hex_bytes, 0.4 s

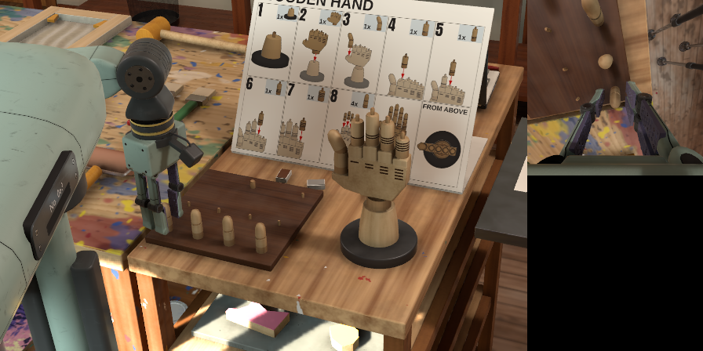R -197 756 1126, 0 100 0, -61 0 -80, 34. Base. Camera 799, -3 53 85, 100 6 0

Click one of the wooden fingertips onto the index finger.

7FF7FE809800800800FF5800800800
